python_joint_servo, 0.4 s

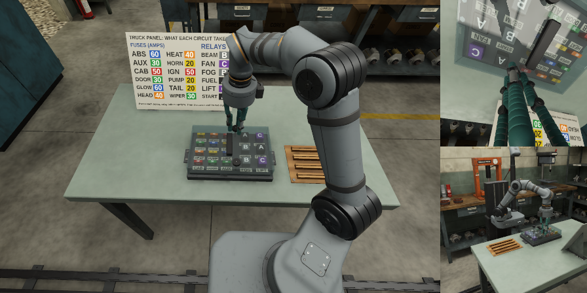R joints 38 -73 29 83 -23 81 127, 512 129 85, 0 0 -100, -90 43 0, 25. Torso joints 622. Base. Head 2 54. Camera 13 170 647, 59 2 -81, 3 -100 0
arm.servo_j([0.663, -1.270, 0.503, 1.444, -0.409, 1.415, 2.215])
arm.gripper.move(0.025)
torso.move(0.622)
base.move(0.000, 0.000, 0.000)
head.move(0.030, 0.937)

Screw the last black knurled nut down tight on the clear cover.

arm.servo_j([0.661, -1.269, 0.505, 1.442, -0.410, 1.415, 2.221])
arm.gripper.move(0.037)
head.move(0.028, 0.936)
